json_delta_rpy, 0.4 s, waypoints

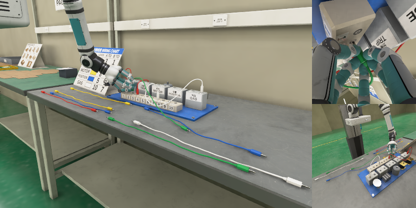R 692 50 83, 54 -66 -53, 34 -40 85, 13, tips 0 -24 145, 11 -5 146, 7 7 145, -5 8 145, -10 -4 147. Camera -80 -672 302, 77 57 -29, 59 -80 2

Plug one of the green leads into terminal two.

{"arm": {"position": {"x": -0.8, "y": -0.6, "z": -4.0}, "rotation": {"roll": 0.0, "pitch": 0.1, "yaw": 0.0}, "grip": 0.10, "thumb": {"thumb_x": 0.0, "thumb_y": 19.9, "thumb_z": -11.9}, "index": {"index_x": -31.9, "index_y": 11.8, "index_z": -27.9}, "middle": {"middle_x": -19.9, "middle_y": -25.0, "middle_z": -26.0}, "ring": {"ring_x": 18.9, "ring_y": -26.1, "ring_z": -26.0}, "little": {"little_x": 35.0, "little_y": 12.8, "little_z": -30.0}}}
